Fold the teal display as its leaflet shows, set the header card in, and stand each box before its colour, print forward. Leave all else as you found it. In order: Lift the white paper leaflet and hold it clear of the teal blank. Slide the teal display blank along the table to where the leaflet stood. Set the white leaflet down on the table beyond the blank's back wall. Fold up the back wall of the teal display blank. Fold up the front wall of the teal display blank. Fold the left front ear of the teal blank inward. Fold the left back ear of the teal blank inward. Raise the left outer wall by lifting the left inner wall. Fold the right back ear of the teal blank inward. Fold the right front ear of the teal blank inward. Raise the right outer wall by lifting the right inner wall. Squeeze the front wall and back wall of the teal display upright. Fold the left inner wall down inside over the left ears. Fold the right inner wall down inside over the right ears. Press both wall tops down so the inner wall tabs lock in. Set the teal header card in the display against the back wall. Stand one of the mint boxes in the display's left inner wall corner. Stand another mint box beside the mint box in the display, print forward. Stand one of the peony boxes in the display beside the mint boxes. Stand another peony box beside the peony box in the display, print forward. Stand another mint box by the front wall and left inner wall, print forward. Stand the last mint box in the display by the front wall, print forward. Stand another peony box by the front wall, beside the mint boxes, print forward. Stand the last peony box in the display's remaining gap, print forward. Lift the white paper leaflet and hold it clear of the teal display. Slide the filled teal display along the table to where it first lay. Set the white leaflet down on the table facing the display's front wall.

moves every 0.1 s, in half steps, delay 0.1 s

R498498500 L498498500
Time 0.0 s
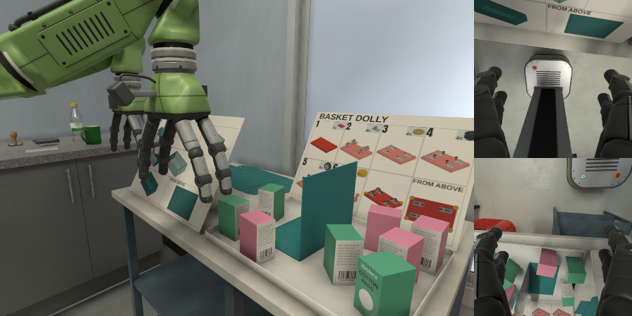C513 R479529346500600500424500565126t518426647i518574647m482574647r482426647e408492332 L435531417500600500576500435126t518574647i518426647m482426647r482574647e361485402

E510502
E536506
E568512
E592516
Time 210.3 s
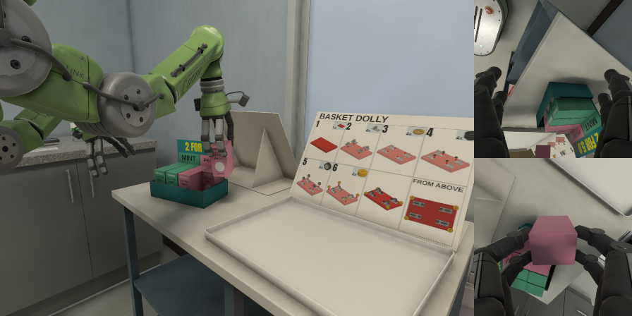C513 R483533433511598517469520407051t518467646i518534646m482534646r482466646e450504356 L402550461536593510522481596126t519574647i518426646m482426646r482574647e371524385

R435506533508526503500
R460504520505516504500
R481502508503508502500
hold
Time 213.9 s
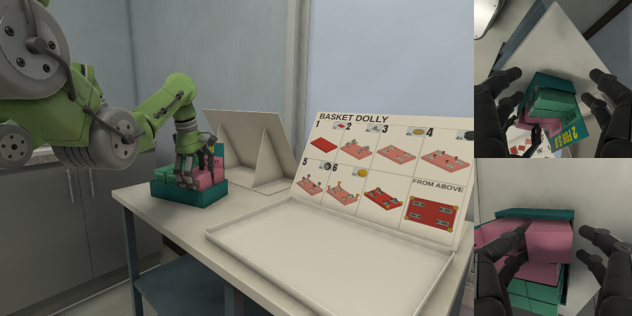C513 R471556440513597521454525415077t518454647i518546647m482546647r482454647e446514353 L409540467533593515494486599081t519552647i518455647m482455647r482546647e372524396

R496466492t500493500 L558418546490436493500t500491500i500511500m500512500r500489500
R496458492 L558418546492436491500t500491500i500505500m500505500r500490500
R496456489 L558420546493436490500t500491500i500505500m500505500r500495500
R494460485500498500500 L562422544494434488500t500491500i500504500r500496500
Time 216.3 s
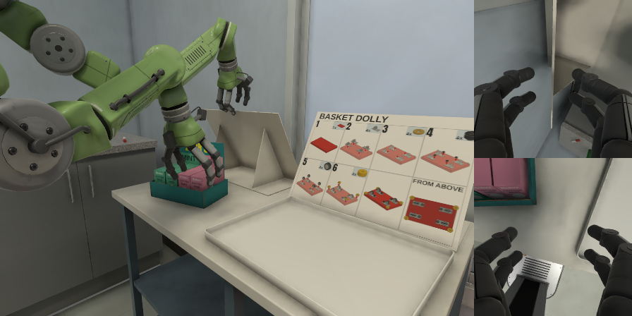C513 R474545408517594530587500451090t518447647i518553647m482552647r482448647e438511321 L498508496513582555435549442047t519532646i518468647m482468646r482531647e432495430

hold
hold
R496500499
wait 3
L498512509t500495500i500505500m500505500r500495500
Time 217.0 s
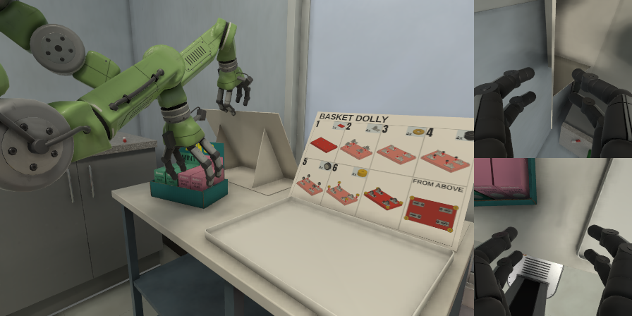C513 R474545408517594530587500451090t518447647i518553647m482552647r482448647e438511321 L498508496513582555435549442047t519532646i518468647m482468646r482531647e432496430

L500524517
L502530521t500495500i500505500m500505500r500495500
L502528521501500498500t500495500i500505500m500505500r500495500
L501528518t500496500i500505500m500505500r500495500
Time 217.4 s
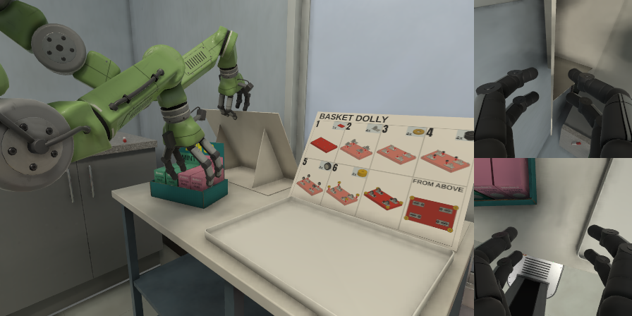C513 R474545408517594530587500451090t518447647i518553647m482552647r482448647e438511321 L499514501513582556435549442035t519525646i518474647m482474646r482526647e431496431

L501524516t500496500i500505500m500505500r500495500
L500512510t500496500i500505500m500505500r500495500
Lt500496500i500505500m500505500r500495500
Lt500496500i500505500m500505500r500495500
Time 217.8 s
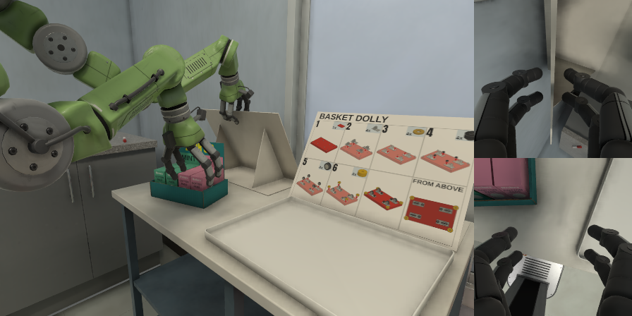C513 R474545408517594530587500451090t518447647i518553647m482552647r482448647e438511321 L499518503513582556435550442024t519520646i518480647m482480646r482520647e430496432

Lt500496500i500505500m500505500r500495500
Lt500496500i500505500m500505500r500495500
Lt500496500i500505500m500505500r500495500
Lt500496500i500505500m500505500r500495500
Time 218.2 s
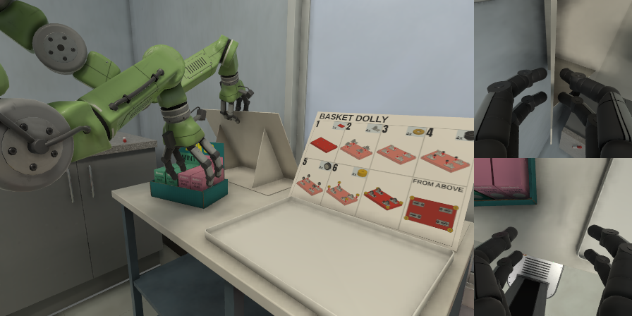C513 R474545408517594530587500451090t518447647i518553647m482552647r482448647e438511321 L499518503513582556435550442013t519515646i518486647m482486647r482514647e430497432

Lt500496500i500505500m500505500r500495500
Lt500496500i500505500m500505500r500495500
Lt500496500i500505500m500505500r500495500
Lt500496500i500503500m500505500r500495500
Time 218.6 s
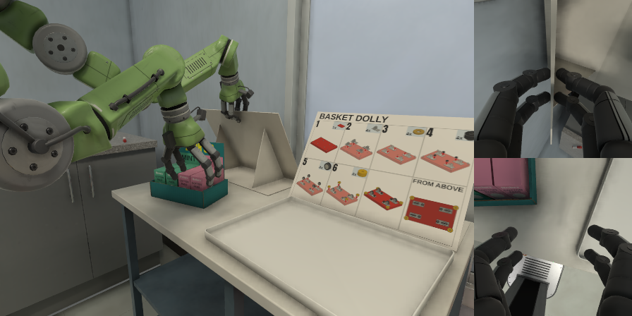C513 R474545408517594530587500451090t518447647i518553647m482552647r482447647e438511321 L499517503513582556435550442003t519510646i518491647m482491647r482508647e430497432

L498496499t500496500i500500499m500500499r500498499
L500492503t500496500m500499499r500499499
L504484508t500493497i500514494m500514494r500486494
L506474509t500486492i500526487m500526487r500475487
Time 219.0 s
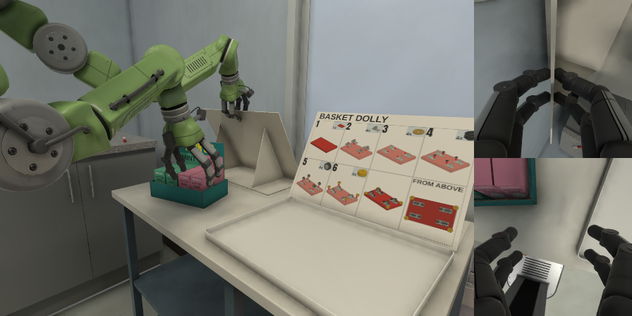C513 R474545408517594530587500451090t518447647i518553647m482552647r482448647e438511321 L500516504513582556435549442000t519507647i518491646m482491646r482507647e431495433

L504466511t500480487i500533480m500533480r500468480
L503462510t500479487i500530481
L500464507i500529482
L498466506
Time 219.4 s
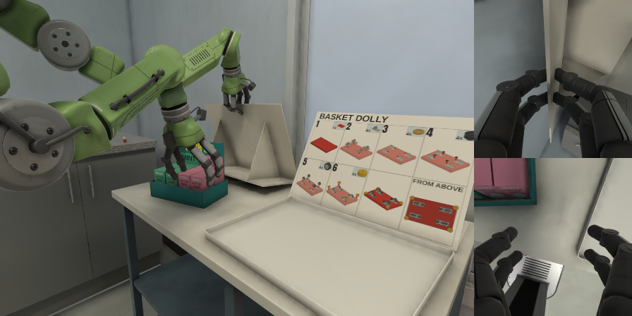C513 R474545408517594530587500451090t518447647i518553647m482552647r482447647e438511321 L501510507513582556435549442000t519506646i518494646m482493646r482505646e433490435

L498476506
L498484503
L497492500
hold
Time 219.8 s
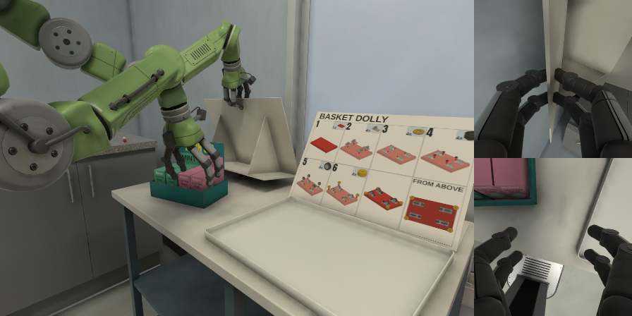C513 R474545408517594530587500451090t518447647i518553647m482552647r482448647e438511321 L501506508513582556435549442000t519506646i518494646m482493646r482505646e434488436

hold
hold
hold
hold
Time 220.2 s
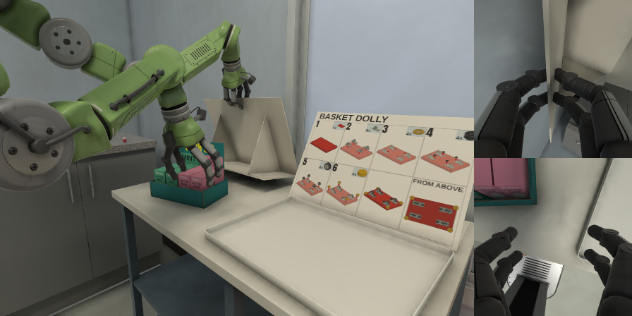C513 R474545408517594530587500451090t518447647i518553647m482552647r482448647e438511321 L501506508513582556435549442000t519506646i518494646m482493646r482505646e434488436

L497496498
hold
L498496496
hold
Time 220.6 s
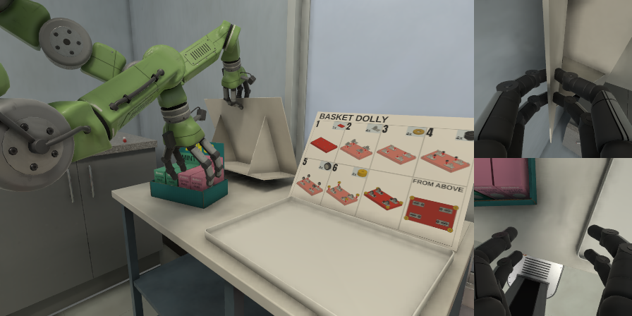C513 R474545408517594530587500451090t518447647i518553647m482552647r482448647e438511321 L501506508513582556435549442000t519506646i518494646m482493646r482505646e434489436

hold
Rt500499500i500502500m500502500r500498500 L492496504
Rt500493500i500508500m500508500r500492500 L484494511
Rt500487500i500513500m500513500r500487500 L474494521
